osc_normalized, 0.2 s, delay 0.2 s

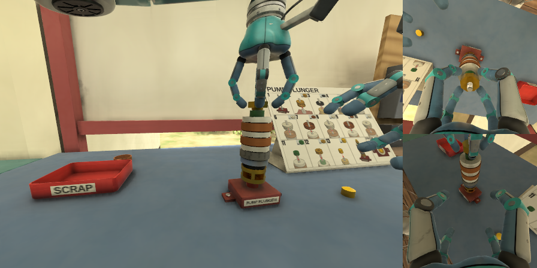R 399 -187 150, 27 72 -64, 51 -67 -54, 96, tips 0 -55 123, 55 0 123, 0 55 123, -55 0 123. L 447 -56 194, 0 1 -100, -98 20 0, 41, tips 0 27 123, 28 0 123, 0 -27 123, -27 0 123. Base. Head 8 10. Camera 170 13 177, 98 14 -17, 14 -99 0

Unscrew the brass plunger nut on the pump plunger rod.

[0.000, 0.000, 0.000, 0.000, 0.000, 0.000, -0.52, 0.000, 0.000, 0.000, 0.000, 0.000, 0.000, 0.000, 0.000, 0.000, 0.000, 0.000, 0.000, -0.002, -0.002, 0.003, 0.002, 0.003, -0.318, 0.54, 0.000, -0.014, 0.000, -0.014, 0.000, 0.000, 0.000, 0.015, 0.001, -0.025, 0.000, -0.003, 0.000, 0.000, 0.000, 0.000, 0.000]
